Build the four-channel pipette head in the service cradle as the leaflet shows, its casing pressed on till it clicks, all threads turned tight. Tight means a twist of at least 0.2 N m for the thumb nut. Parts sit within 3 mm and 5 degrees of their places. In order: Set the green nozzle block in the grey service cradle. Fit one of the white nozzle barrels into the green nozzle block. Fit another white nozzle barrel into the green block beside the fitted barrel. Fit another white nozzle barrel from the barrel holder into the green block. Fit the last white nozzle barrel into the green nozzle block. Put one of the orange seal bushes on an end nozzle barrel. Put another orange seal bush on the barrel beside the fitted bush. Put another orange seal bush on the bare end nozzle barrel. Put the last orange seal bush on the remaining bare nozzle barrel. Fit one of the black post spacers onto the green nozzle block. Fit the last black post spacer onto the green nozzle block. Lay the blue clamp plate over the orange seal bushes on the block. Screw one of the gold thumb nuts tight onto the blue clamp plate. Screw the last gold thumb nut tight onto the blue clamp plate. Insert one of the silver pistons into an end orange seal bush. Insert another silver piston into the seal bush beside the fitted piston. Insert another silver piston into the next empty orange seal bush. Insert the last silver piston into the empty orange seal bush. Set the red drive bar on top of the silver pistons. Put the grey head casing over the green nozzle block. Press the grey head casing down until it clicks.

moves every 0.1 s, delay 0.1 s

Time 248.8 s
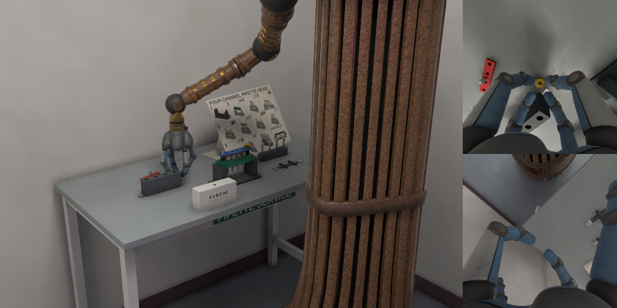C520 R622686820501600500439500579032t500475663i646500657m500526663r354500657e634647721 L444718781500600500584500554035t500528679i527500679m500473679r473500679e533596796

L501514499
L501512500
L501507499500500501500
hold
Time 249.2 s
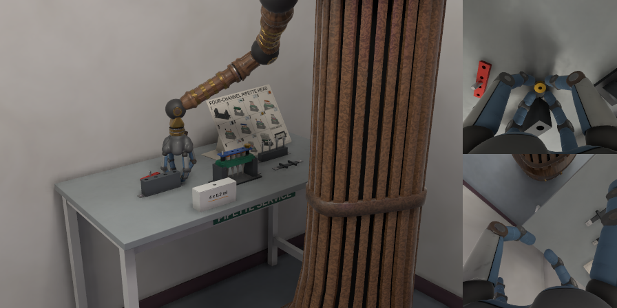C520 R622686820501600500439500579032t500475663i646500657m500526663r354500657e634647721 L444724781500600500584500554036t500528679i527500679m500473679r475500678e532599794

Lr497500501
Lr496500501
Lt500497500i497500500m500503500r500500501
Lt500495500i495500500m500505500r502500501
